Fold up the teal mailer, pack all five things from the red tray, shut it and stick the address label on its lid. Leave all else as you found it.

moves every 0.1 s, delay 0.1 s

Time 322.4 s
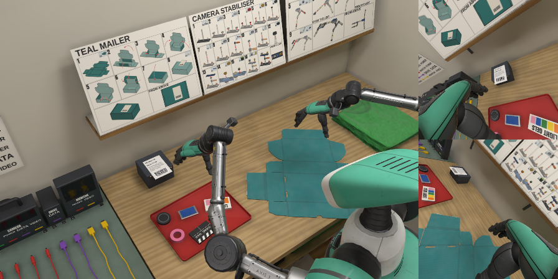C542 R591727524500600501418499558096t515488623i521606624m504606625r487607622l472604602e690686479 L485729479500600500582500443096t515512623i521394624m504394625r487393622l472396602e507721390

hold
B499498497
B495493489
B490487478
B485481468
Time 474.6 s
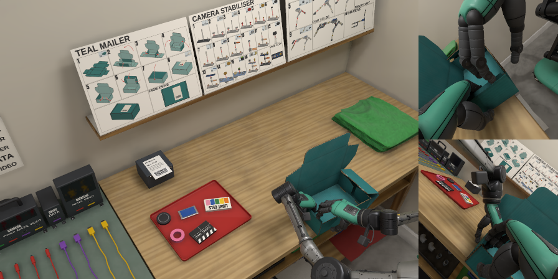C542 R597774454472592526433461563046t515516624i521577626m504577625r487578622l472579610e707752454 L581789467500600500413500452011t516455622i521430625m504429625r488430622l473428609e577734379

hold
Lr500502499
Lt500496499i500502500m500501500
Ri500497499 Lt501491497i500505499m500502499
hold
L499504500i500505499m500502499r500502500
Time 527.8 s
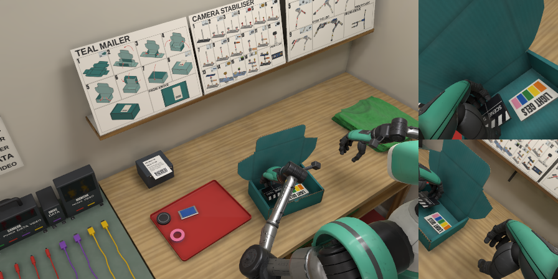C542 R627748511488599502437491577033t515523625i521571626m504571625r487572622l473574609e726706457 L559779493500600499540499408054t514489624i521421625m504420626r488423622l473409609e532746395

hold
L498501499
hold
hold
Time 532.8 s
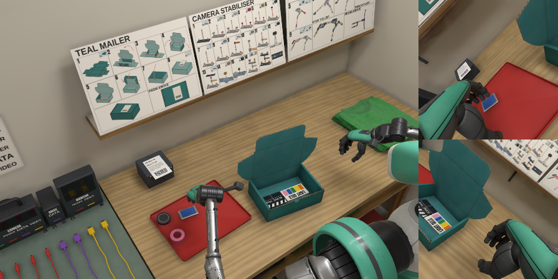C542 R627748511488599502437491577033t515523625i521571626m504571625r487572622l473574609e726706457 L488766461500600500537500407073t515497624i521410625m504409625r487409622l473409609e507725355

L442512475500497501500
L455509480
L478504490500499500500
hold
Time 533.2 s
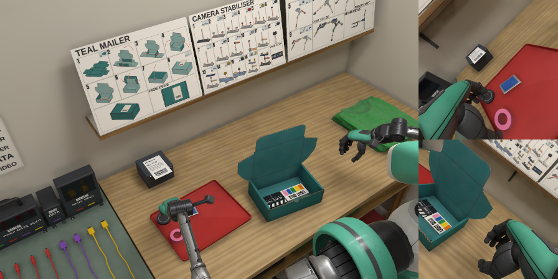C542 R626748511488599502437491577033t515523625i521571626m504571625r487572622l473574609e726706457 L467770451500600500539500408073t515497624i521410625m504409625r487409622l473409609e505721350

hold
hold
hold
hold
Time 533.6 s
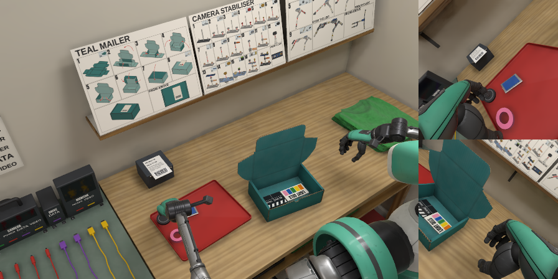C542 R627748511488599502437491577033t515523625i521571626m504571625r487572622l473574609e726706457 L467770451500600500540500408073t515497624i521410625m504409625r487409622l473409609e505721350

L501500500
hold
hold
L500500500
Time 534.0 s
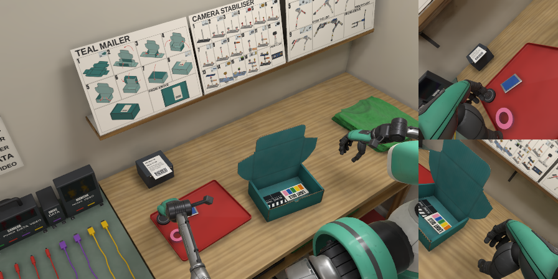C542 R627748511488599502437491577033t515523625i521571626m504571625r487572622l473574609e726706457 L467770451500600500540500408073t515497624i521410625m504409625r487409622l473409609e505721350

hold
L500502500t500498500i500502500m500502500r500502500l500501500
L500515499t500495500i500503500m500501500l500501500
L500529499500499500500t500498500i500502500m500502500l500499500
L500535499
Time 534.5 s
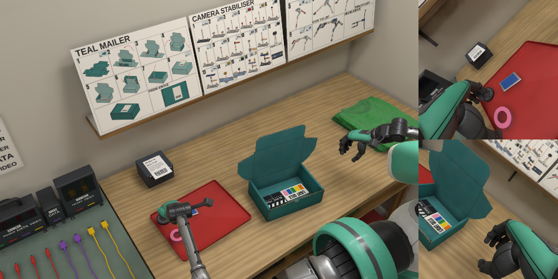C542 R627748511488599502437491577033t515523625i521571626m504571625r487572622l473574609e726706457 L467774451500600500540500408068t515494624i521412625m504410625r487411622l473413610e506722350

L499534499
L500525499
L500514500
L500509500
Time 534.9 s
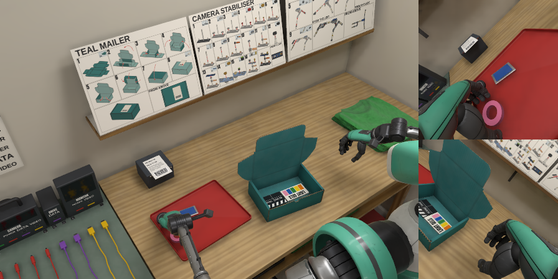C542 R626748511488599502437491577033t515523625i521571626m504571625r487572622l473574609e726706457 L467787451500600500541500409068t515494624i521412625m504411625r487411622l473410609e508727352

L500508500
L500505500
hold
hold
Lt500497500i500503500m500503500r500503500l500502500
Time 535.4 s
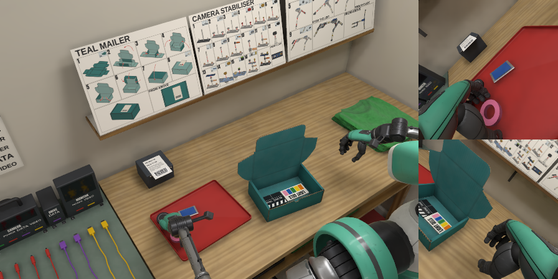C542 R627748511488599502437491577033t515523625i521571626m504571625r487572622l473574609e726706457 L467789451500600500541500409068t515495624i521412625m504412625r487411622l473410609e509729352

Lt500495500i500506500m500505500r500505500l500504500
Lr500505500
Lt500495500i500505500m500505500r500505500l499500499
Lt500495500i500505500m500505500r500505500
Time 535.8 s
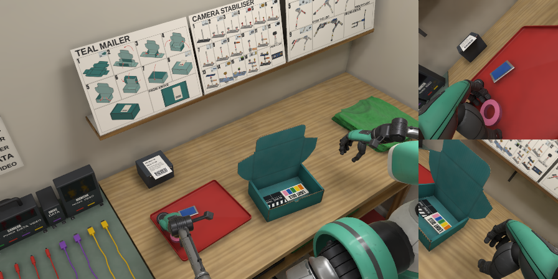C542 R627748511488599502437491577033t515523625i521571626m504571625r487572622l473574609e726706457 L467789451500600500541500409062t515493624i521417625m504416625r487416622l474417611e509729352

Lt500495500i500505500m500505500r500505500l499497498
Lt500495500i500505500m500505500r500505500l499492498
Lt500495500i500505500m500505500r500505500
Lt500495500i500505500m500505500r500505500
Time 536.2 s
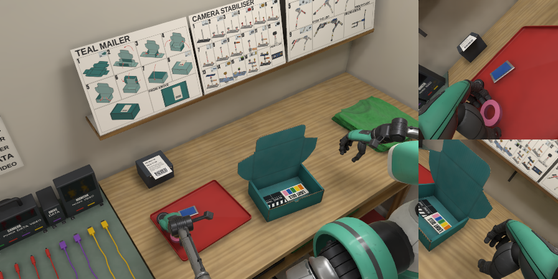C542 R627748511488599502437491577033t515523625i521571626m504571625r487572622l473574609e726706457 L467789451500600500541500409054t515490624i521421625m504422625r487422622l473414610e509729352

Lt500495500i500505500m500504500r500505500
Lt500495500i500505500m500505500r500505500
Lt500495500i500505500m500504500r500505500
Lt500499500i500505500m500499500r500505500
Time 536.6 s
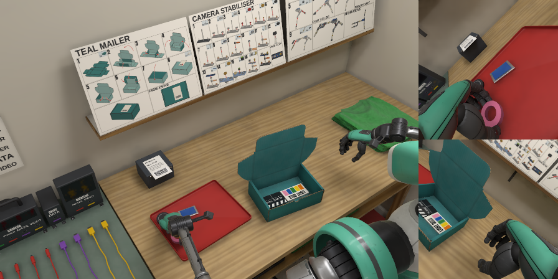C542 R627748511488599502437491577033t515523625i521571626m504571625r487572622l473574609e726706457 L467789451500600500541500409046t515487624i521426625m504426625r487428622l472409609e509729352

L501503499i500505500m500499500r500505500
Lt501496500i500501500m500501500r500502500
Lt501491499i500503499m500503499
Lt501487499i499506499m500504499
Lt501487499
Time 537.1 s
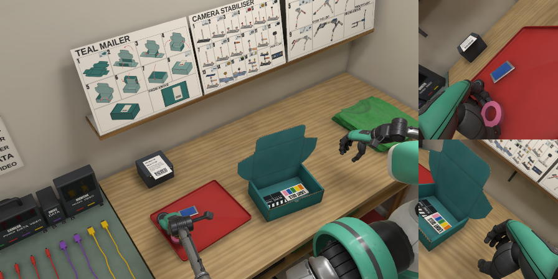C542 R627748511488599502437491577033t515523625i521571626m504571625r487572622l473574609e726706457 L467789451500600500541500409046t515487624i521427626m504427625r488433622l472409609e509729352

Li499507499m500504500r500501500
Lt501488499i500508499
Lm500505499
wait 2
L500499500
L500495500
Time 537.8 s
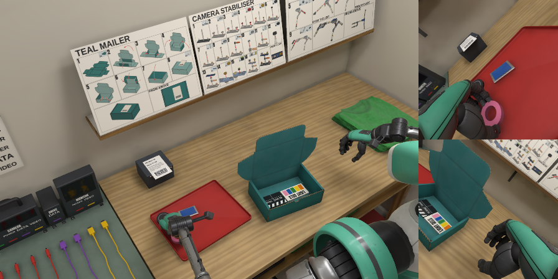C542 R627748511488599502437491577033t515523625i521571626m504571625r487572622l473574609e726706457 L467789451500600500541500409043t515486624i521427626m504427625r488433622l472409609e509729352

L500492500
L501487500
L506471502
L513455505
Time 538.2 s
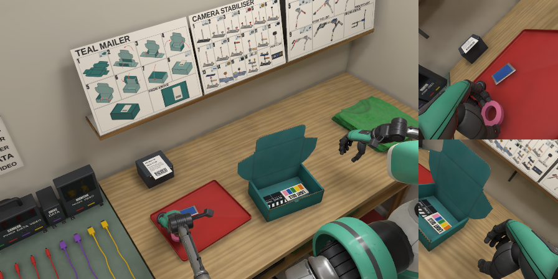C542 R626748511488599502437491577033t515523625i521571626m504571625r487572622l473574609e726706457 L467784451500600500541500409043t515486624i521427626m504427625r488433622l472409609e508727351

L528459512500502500500
L543473518
L550482522500502500500
L552485523500503500500
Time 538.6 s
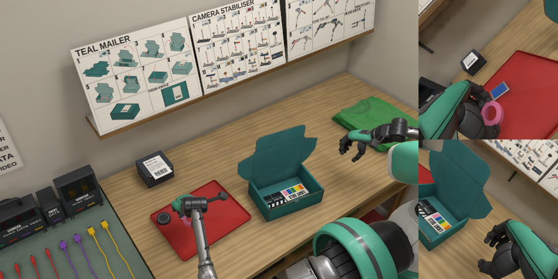C542 R627748511488599502437491577033t515523625i521571626m504571625r487572622l473574609e726706457 L481769457499600500539500408043t515486624i521427626m504427625r488433622l472409609e506723351

L553486523
L553487523500502499500
L553488523500502499500
L553490523
